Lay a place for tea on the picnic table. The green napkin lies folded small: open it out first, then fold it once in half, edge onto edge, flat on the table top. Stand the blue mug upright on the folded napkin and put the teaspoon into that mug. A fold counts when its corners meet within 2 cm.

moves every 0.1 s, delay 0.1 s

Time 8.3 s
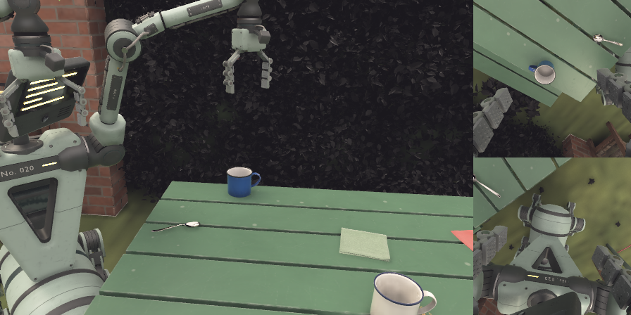C522 R405556424500600500422500438116e328516395 L510547493500600500422500438116e431514479

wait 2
L500500500501500500500
L501501501502500500500
L501502502503499500500
L501502502505499501500
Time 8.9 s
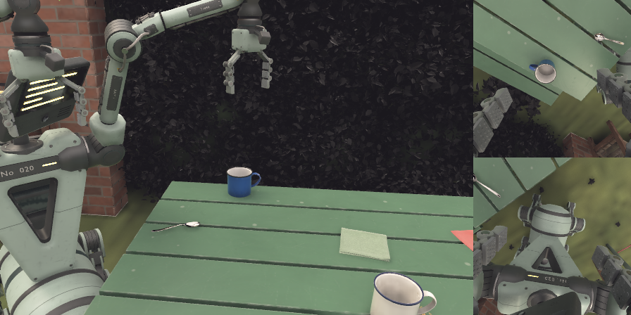C522 R405556424500600500422500438116e328516395 L511548494500600503422502437116e432515478

L501502502506499501500
L502503503507498500500
L502504504509498500500
L503504504510498501500
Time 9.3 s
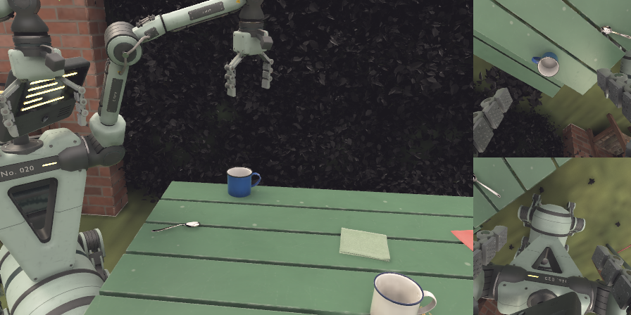C522 R405556424500600500422500438116e328516395 L511549495499599514424508436116e433517473

L503503504512498501500
L502502504513498501500
L502501504514498501500
L503501504515498501500
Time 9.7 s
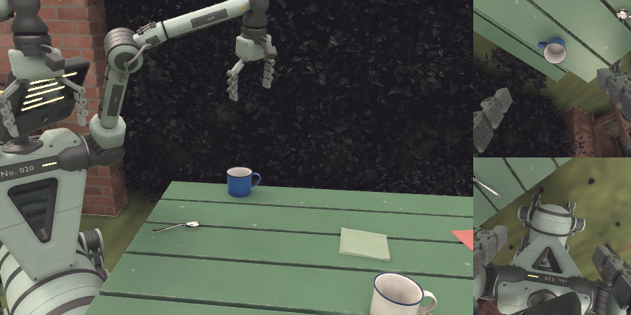C522 R405556424500600500422500438116e328516395 L512550497497595532426519436116e435521466

L503501504517498501500
L502499503518498501500
L503497501519498501500
L504496501520498501500
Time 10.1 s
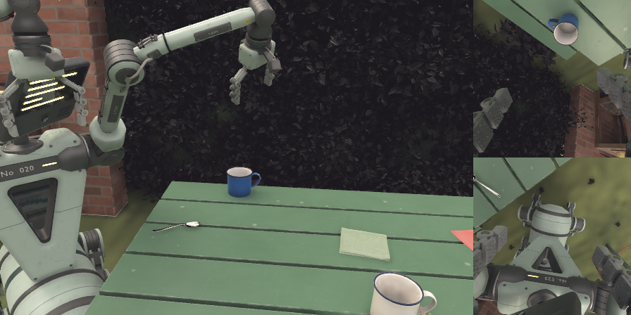C522 R405556424500600500422500438116e328516395 L514550498494583556427535441116e438528457

L505496502520499501500e508524475
L506497506519499501500e511526477
L508498512517498502500e515527483
L511499521514497502500e521527489
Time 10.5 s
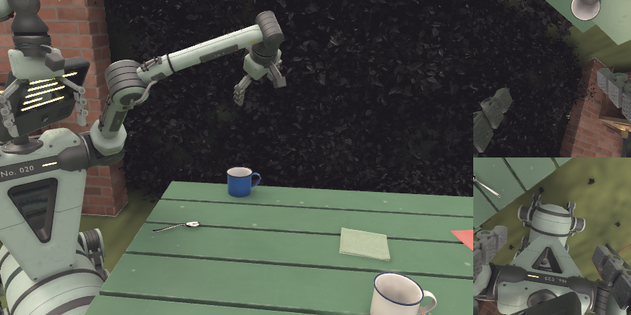C522 R405556424500600500422500438116e328517395 L516548501491563577428549451116e442539447

L512500529511497501500e524527494
L512498533510497501500e525527498
L510495533510498501500e526528500
L509492532511498501500e525528502
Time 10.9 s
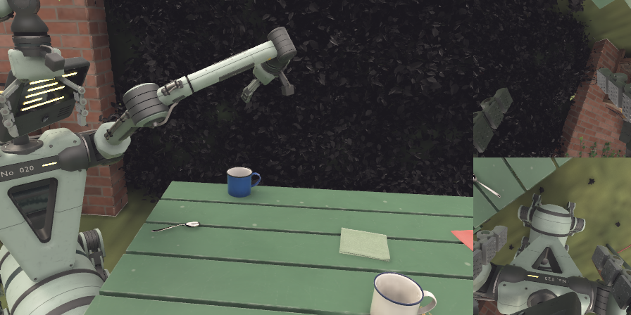C522 R405556424500600500422500438116e328516395 L522547515486550585429555456116e454551446

L508489531512499501500e525531503
L507484528513499502500e524533505
L506479524515499502500e523534507
L506475519517500503500e523535509
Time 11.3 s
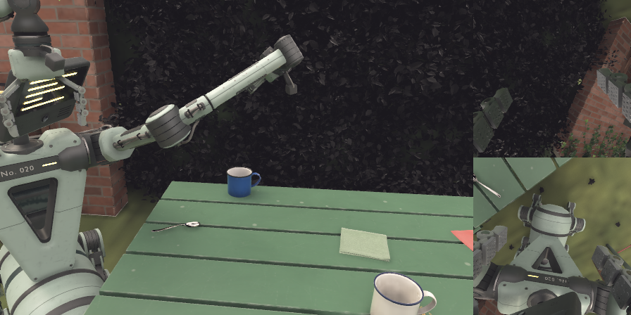C522 R405556424500600500422500438116e328516395 L525540527484532593428561466116e465564449

L505472513519501504500e520537508
L505469505521501504500e518538509
L506466496523501505500e519540513
L508465487524501507500e520540518
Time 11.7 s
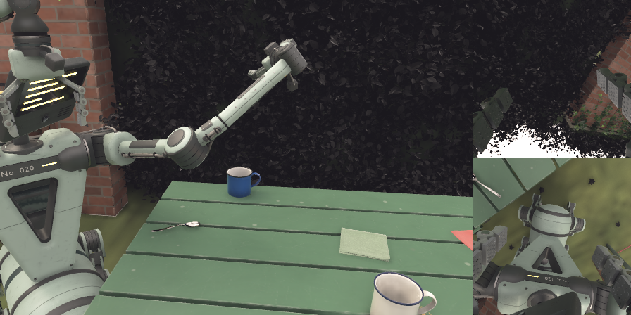C522 R405556424500600500422500438116e328516395 L527526530484501599424563487116e473580454

L510466477525501508500e516540519
Re500500501 L513468466527502509500e514540520
L516472455529502511500e512541522
L519478444531500512500e510540526
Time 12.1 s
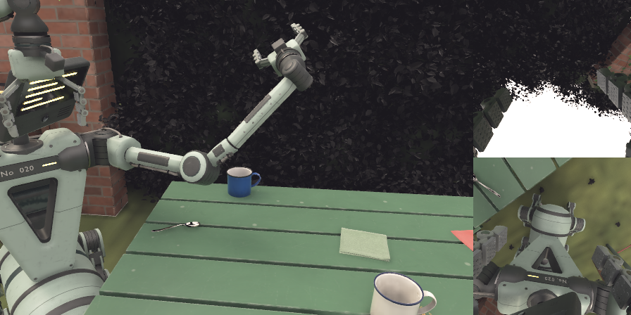C522 R405556424500600500422500438116e328516395 L532512515489461591415552512116e480597463

L522487434533497515500e510538531
L525497426538488522500e509540539
L527508425544472528500e510537549
L529520432546457527500e509530556
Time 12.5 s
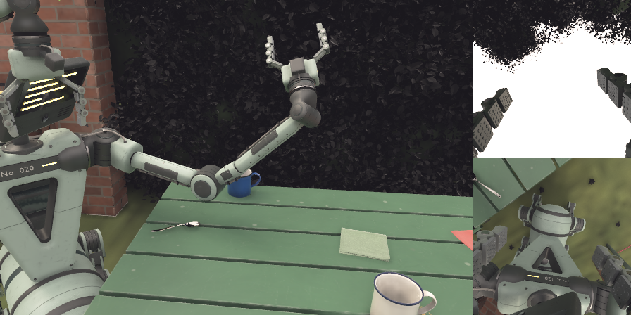C522 R405556424500600500422500438116e328516395 L543510484496416554401512512116e484613479

L531531441545449520500e506520558
L535544447545445514500e503513558
L539558451547444508500e501508558
L543574448553444502500e498502560
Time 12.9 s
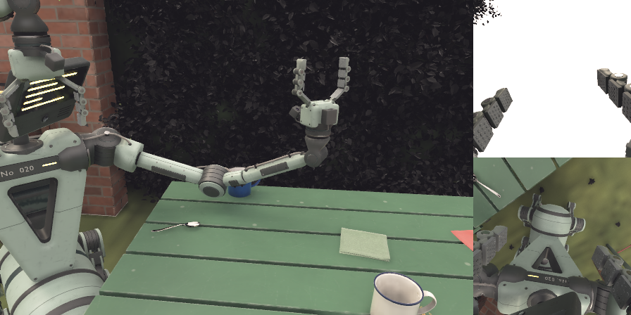C522 R405556424500600500422500438116e328516395 L558530459503401485422507438116e485620503

L542583436559453499500e497494554
L529573427554471501500
L513556427543485507500
L503545433533490510500
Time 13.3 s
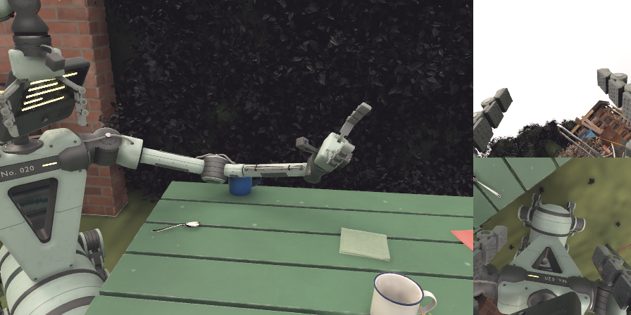C522 R405556424500600500422500438116e328516395 L571562429527438426455560434116e485617519

L498542444528490510500
L497543456525488508500
L497542468523486506500
L497539478520484504500
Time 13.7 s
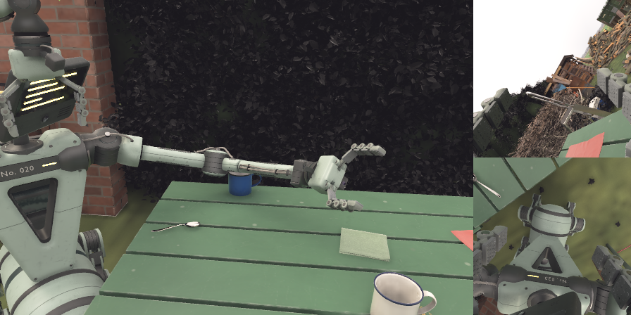C522 R405556424500600500422500438116e328516395 L571582409547474416457577452116e485612522

L496535488517483502500
L496531497513483500500e501489506
L499520506507482500500e501489505
L505505514499481503500e501492502
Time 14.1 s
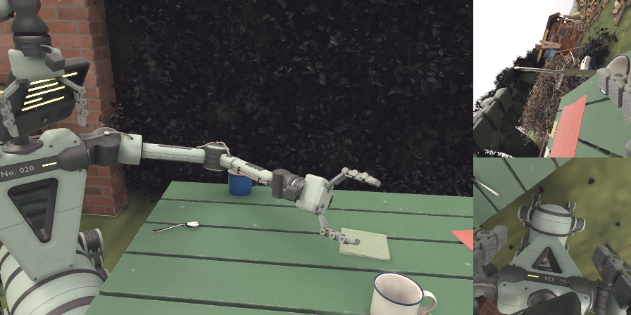C522 R405556424500600500422500438116e328516395 L570595407569490428468584457116e485609524

L511492520490480507500e502495496
L517481527482478510500e502500491
L520476532475477514500e503501486
L520478536470477516500e503502484
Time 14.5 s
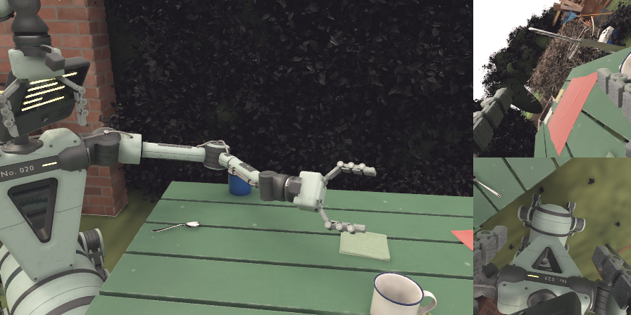C522 R405556424500600500422500438116e328516395 L576588418589488457474565429116e486608521

L518486538469477517500e503502482
L515502535471478521500e504499479
L511521522479482524500e504493480
L507536506491490525500e504489483
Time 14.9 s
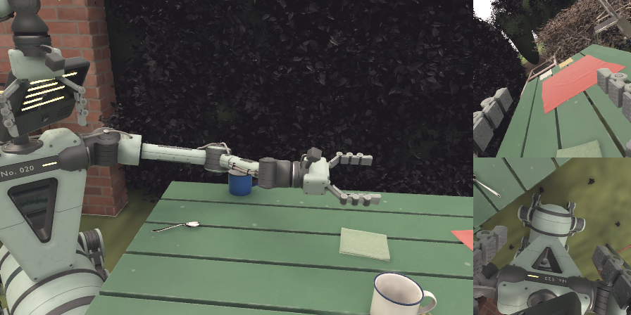C522 R405556424500600500422500438116e328516395 L583589432599506489488525404116e488607514

L505540497500497523500e504484487
L503538494504500520500e503481491
L500533496504501518500e502481495
L499530500504501518500e501483497
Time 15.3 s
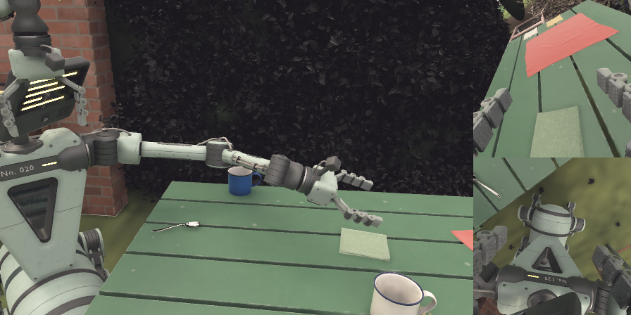C522 R405556424500600500422500438116e328516395 L584606430593537492483523404116e489600509

L498526503503501517500e501483498
L497522504502501516500e501483498
Re500498499 L500500500500500500500e500500500
hold
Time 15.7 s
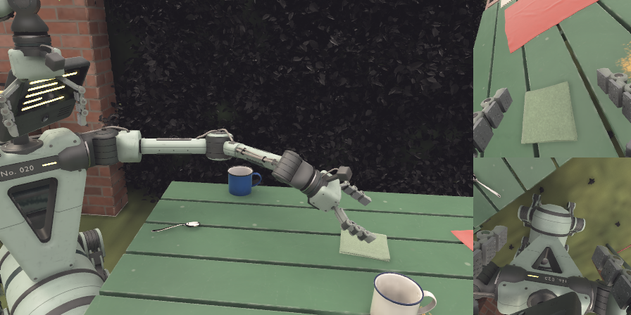C522 R405556424500600500422500438116e328516395 L584612431586550493479523405116e489595509

hold
hold
hold
hold
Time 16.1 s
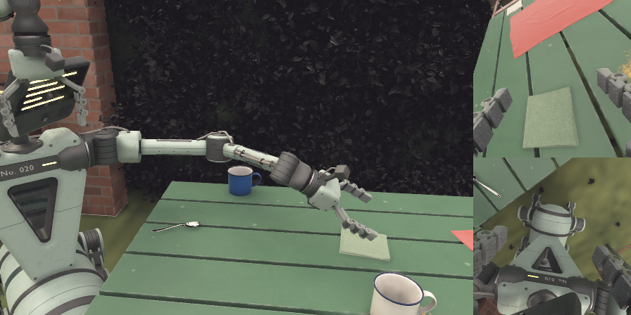C522 R405556424500600500422500438116e328516395 L584612431587548493479523405116e489596509

Le501495500
Le501489503
Re500500500 L500499500e500484503
Le499480502
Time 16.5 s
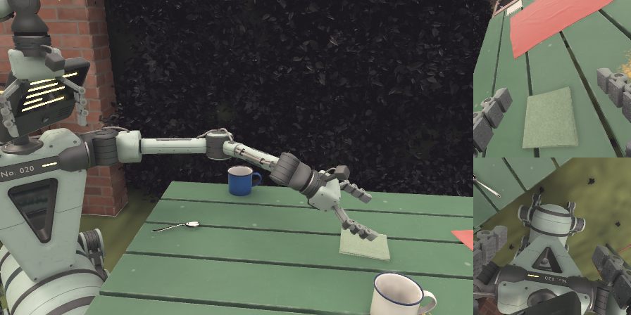C522 R405556424500600500422500438116e328516395 L584611431587548493479523405116e489592509

Le499482501
Le499483500
Le498482501
Le498481499
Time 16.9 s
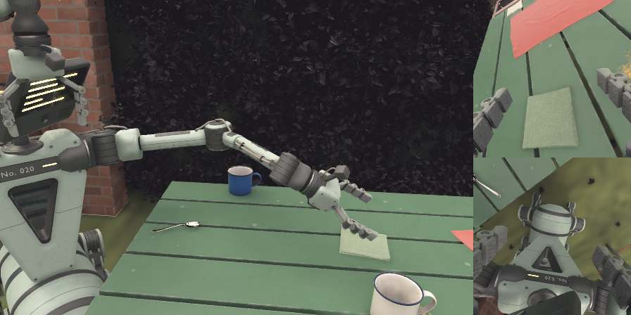C522 R405556424500600500422500438116e328517395 L584611431587548493479523405116e489584510

Le497481499
Le497482498
Le496481498
Le496481496
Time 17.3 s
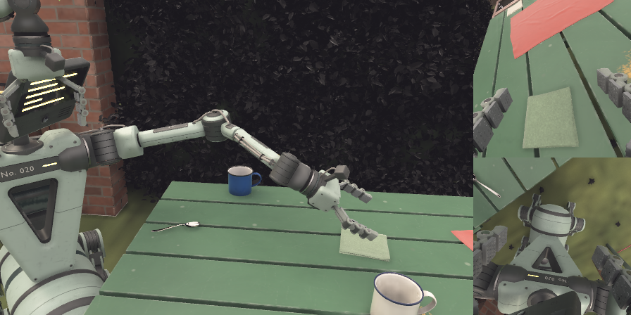C522 R405556424500600500422500438116e328517395 L584612431587548493479523405116e488578509

Le496481495
Le496484495
hold
hold
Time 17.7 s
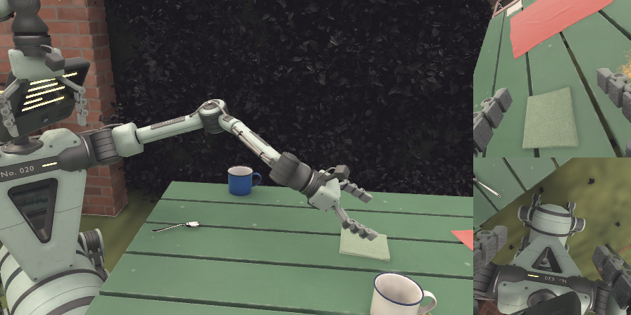C522 R405556424500600500422500438116e328517395 L584611431587548493479523405116e486569507

hold
hold
L500507507499499509460e501505504
L500515514497498518460e503514507
L499521520496498525460e504516505
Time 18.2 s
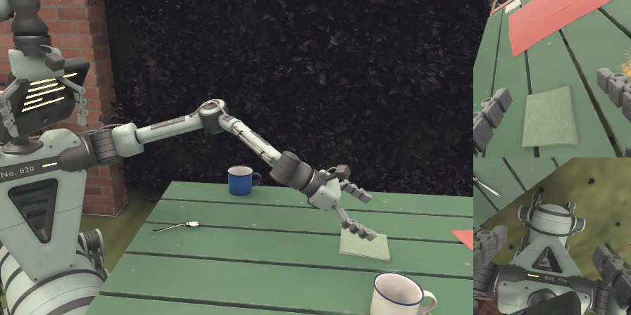C522 R405556424500600500422500438116e328517395 L584613433583556493478520404116e487572508

L499524521495498529500
L498521518495498528460
L498519512496498523460
L499519507497499514460
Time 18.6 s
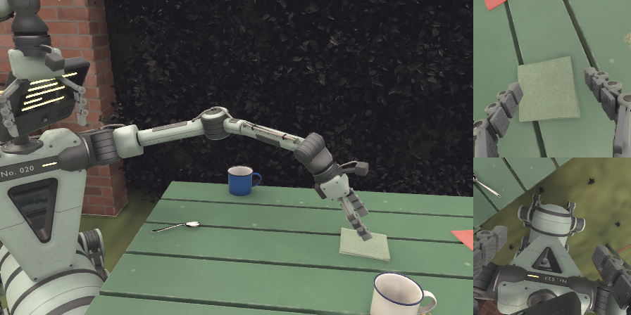C522 R405556424500600500422500438116e328517395 L583622441558581490476505403083e488576506

L501521505499500505460
L502521503500500500460
L502518501500500499464
L501511500
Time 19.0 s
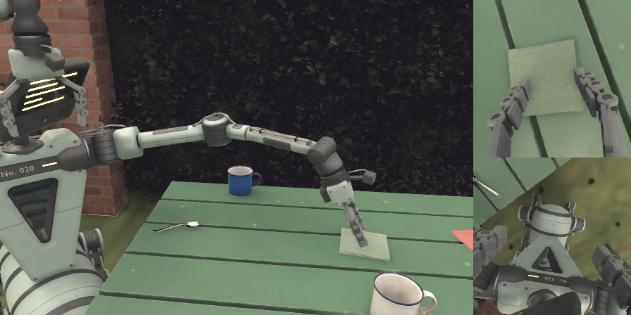C522 R405556424500600500422500438116e328517395 L583632443547587488477500403052e488580504

hold
hold
hold
hold
